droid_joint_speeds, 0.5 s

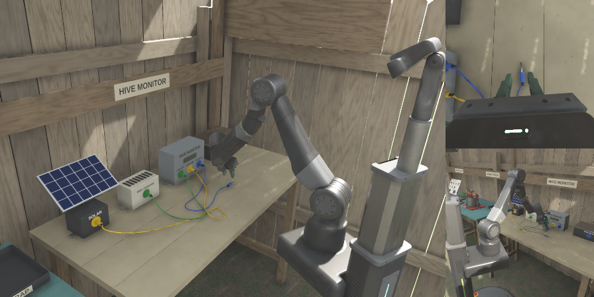R joints -27 46 94 -44 47 118, 591 89 66, 26 -43 -86, -85 -52 0, 34. Torso joints 462. Base. Camera -656 884 841, 78 -48 -40, -50 -86 4

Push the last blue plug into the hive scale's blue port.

[0.00, 0.00, 0.03, -0.01, -0.02, 0.04, 0.70, 0.000, 0.000, 0.000, 0.000]
